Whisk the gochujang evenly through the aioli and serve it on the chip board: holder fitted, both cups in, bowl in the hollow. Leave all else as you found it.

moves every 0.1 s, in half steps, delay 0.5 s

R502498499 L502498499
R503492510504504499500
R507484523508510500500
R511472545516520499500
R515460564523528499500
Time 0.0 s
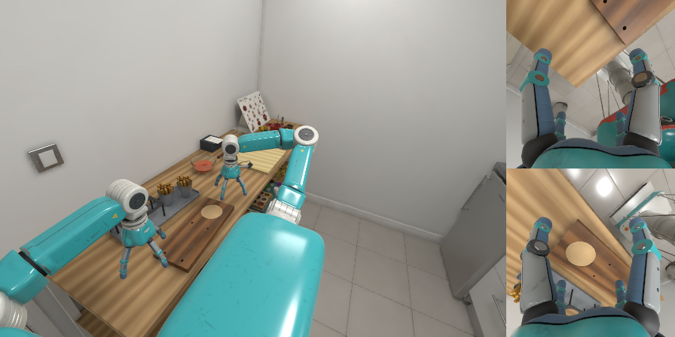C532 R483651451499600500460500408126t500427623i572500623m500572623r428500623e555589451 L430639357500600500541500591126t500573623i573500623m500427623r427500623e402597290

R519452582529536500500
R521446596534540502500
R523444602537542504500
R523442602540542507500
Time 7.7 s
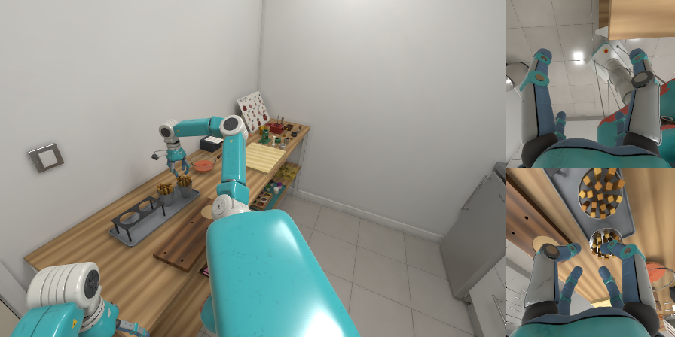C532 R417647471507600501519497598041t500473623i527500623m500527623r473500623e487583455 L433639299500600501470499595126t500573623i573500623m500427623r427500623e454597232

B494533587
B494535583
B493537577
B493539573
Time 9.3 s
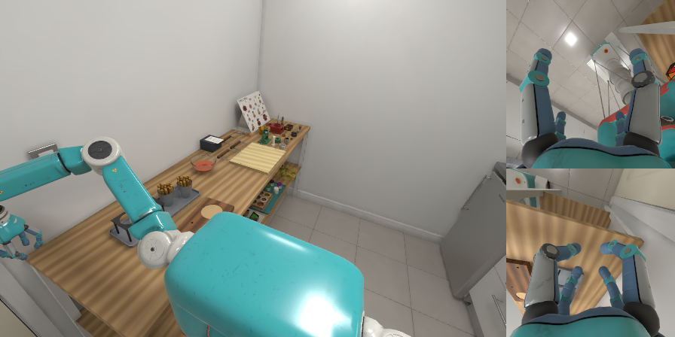C532 R338647359504600506443497582041t500473623i527500623m500527623r473500623e397584396 L474640251500600501410500544126t500573623i573500623m500427623r427500623e538598220

B496554505
R502496508 B491554506
B485552517
B481552521
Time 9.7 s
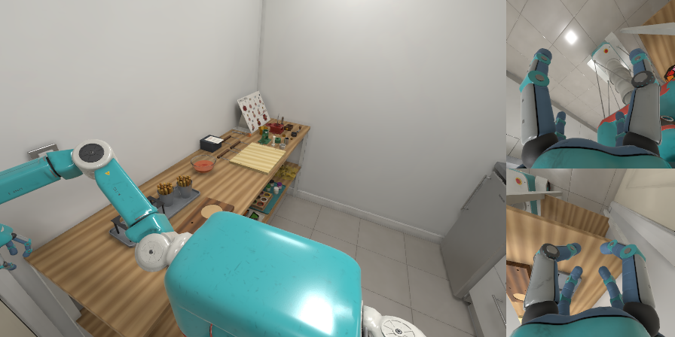C532 R337647350504600506438497579041t500473623i527500623m500527623r473500623e393584390 L479639250500600500408499539126t500573623i573500623m500427623r427500623e545597223

B477551521
B472550521
B468550521
B463549522
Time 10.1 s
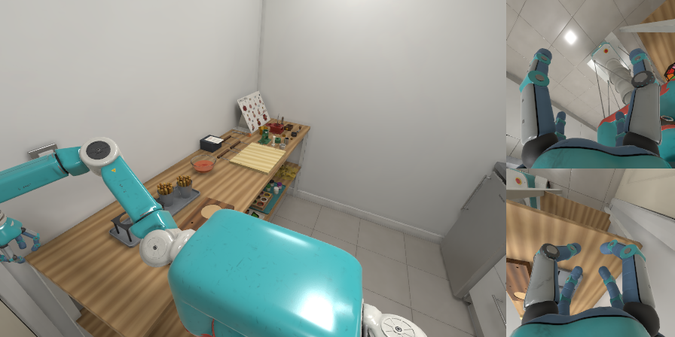C532 R340647358504600506441497580041t500473623i527500623m500527623r473500623e396584395 L479639254500600500409500541126t500573623i573500623m500427623r427500623e544598225

B458548521
R501498502 B453547521
B449546521
L502496506 B446545521
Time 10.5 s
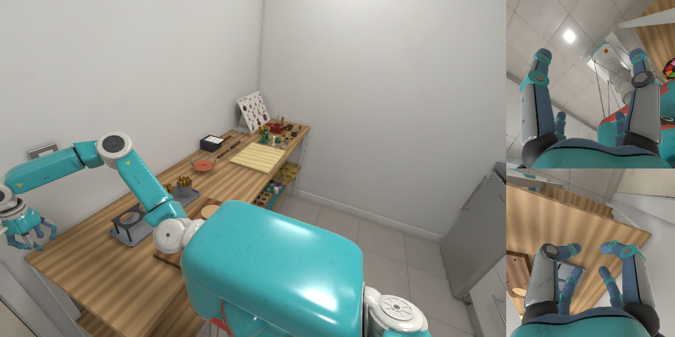C532 R345647370504600506441497581041t500473623i527500623m500527623r473500623e401584406 L483640265500600501409500542126t500573623i573500623m500427623r427500623e549597235

B443544521
B439543521
B436542520
B434540520
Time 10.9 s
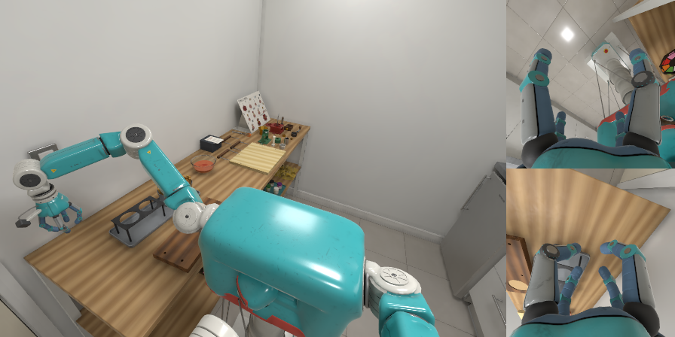C532 R353647388504600506441497581041t500473623i527500623m500527623r473500623e409584423 L491640283500600501409500542126t500573623i573500623m500427623r427500623e556597252

B432539520
B430538520
B429536520
B428535521
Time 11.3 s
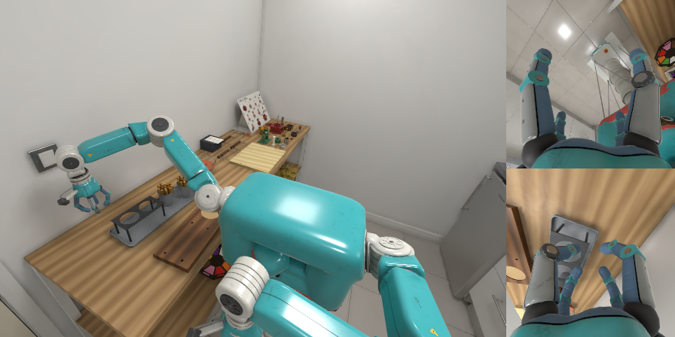C532 R364647413504600506442497581041t500473623i527500623m500527623r473500623e420584447 L502640307500600501409500542126t500573623i573500623m500427623r427500623e567597275

B427534520
B427532520
B427531520
B428530520
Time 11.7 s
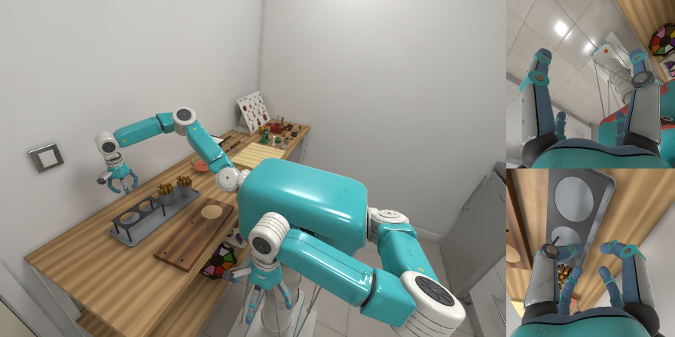C532 R378647442504600506442497581041t500473623i527500623m500527623r473500623e434584475 L515639335500600501410500543126t500573623i573500623m500427623r427500623e579597303

B428528520
B429527520
B432526520
B434525520
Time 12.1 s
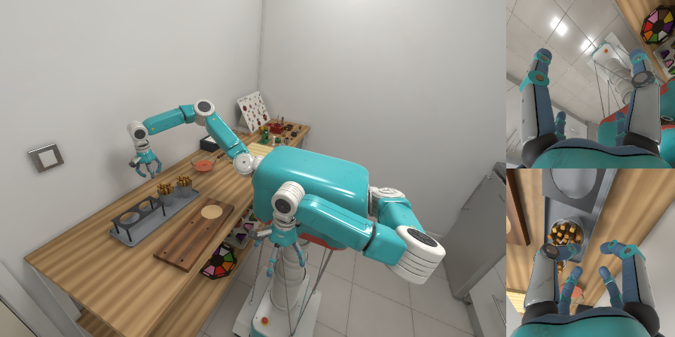C532 R392647472504600506443497582041t500473623i527500623m500527623r473500623e448584505 L528639365500600500410500544126t500573623i573500623m500427623r427500623e592597331

R498498499 L498498499 B436524519
B438523520
B441522520
B445521520
